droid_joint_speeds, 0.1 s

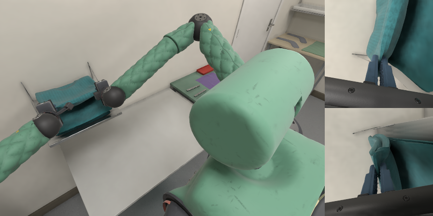R joints 111 24 -112 122 -148 86 21, 774 33 469, 93 -4 -37, -37 1 -93, 8. L joints 93 66 -94 129 26 -51 -11, 781 242 467, 90 -25 -36, -37 1 -93, 6. Torso joints 762. Base. Camera 34 259 990, 56 -49 -67, -66 -75 0

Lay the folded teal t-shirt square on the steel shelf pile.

[-0.09, -0.03, -0.06, 0.13, -0.18, 0.15, 0.14, 0.95, -0.16, 0.06, 0.00, 0.13, -0.32, -0.03, 0.14, 0.96, 0.000, 0.000, 0.000, 0.00]
